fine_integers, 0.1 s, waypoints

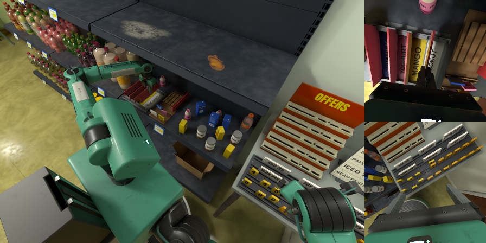R 357 -409 372, 41 -9 -91, -21 -98 0, 110. L 508 522 72, 0 0 -100, 16 -99 0, 3. Base. Camera 40 -248 916, 43 41 -81, 71 -70 2
35678,-40904,37212,30083,-3175,6595,11000,50796,52229,7219,-31299,-2554,34,280,0,0,0

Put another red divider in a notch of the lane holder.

35700,-40924,37191,30170,-3149,6409,11000,49620,52637,6664,-31329,-2538,98,0,0,-5,1
